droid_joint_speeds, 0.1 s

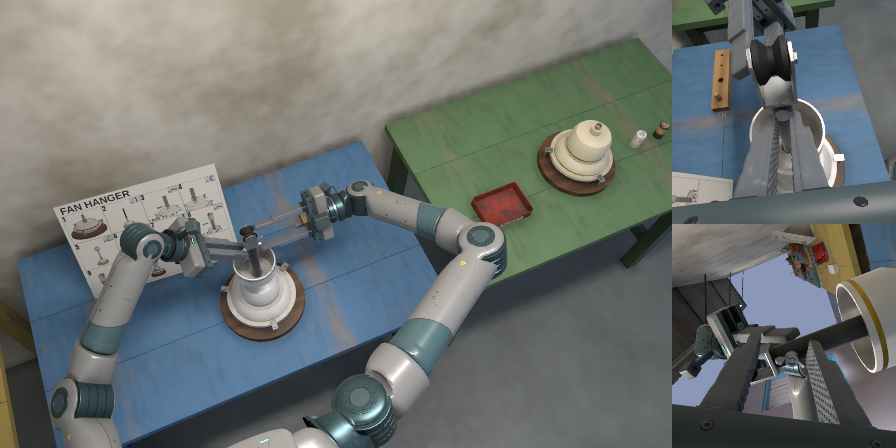R joints 72 84 -92 97 8 59 7, 545 -379 344, 33 94 0, -47 17 -87, 48. L joints 74 -10 -56 72 88 -81 145, 551 -315 341, -24 -67 -70, -94 34 0, 12. Torso joints 690. Base. Camera -59 -17 1655, 34 -34 -88, -69 -73 2

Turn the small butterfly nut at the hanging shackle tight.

[0.14, 0.16, 0.17, 0.22, -0.12, -0.10, 0.35, 0.62, -0.01, 0.01, 0.00, 0.01, 0.00, 0.00, 0.00, 1.00, 0.000, 0.000, 0.000, 0.00]
